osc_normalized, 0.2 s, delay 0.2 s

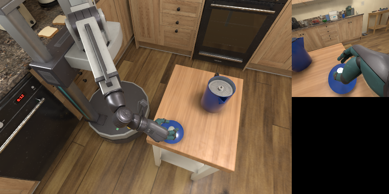R 554 -332 877, 45 60 -66, 80 -60 0, 39, tips 15 21 122, 24 74 123, 6 74 123, -8 32 78, -18 32 70. Camera 571 -605 1550, -22 50 -84, 96 29 -8

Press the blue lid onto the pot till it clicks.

[0.002, -0.002, -0.077, 0.010, 0.008, 0.000, 0.17, 0.000, 0.000, 0.000, 0.000, 0.000, 0.000, 0.000, 0.000, 0.000, 0.000, 0.000, 0.000, 0.000, 0.000, 0.000]
